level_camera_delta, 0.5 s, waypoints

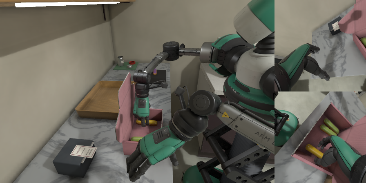R 20 516 648, 7 90 42, -15 43 -89, 43, tips 15 17 125, 24 74 126, 7 74 126, -10 41 62, -22 40 56. L 24 380 280, -1 100 0, 99 1 10, 96, tips 15 12 123, 21 -106 124, 4 -106 125, -13 -107 122, -28 -104 102. Base. Camera 564, -3 48 88, 100 5 0

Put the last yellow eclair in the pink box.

R520430550497519506513t500495500i500508500m500508500r500500503l500499503 L500500500500500499500 B500499500
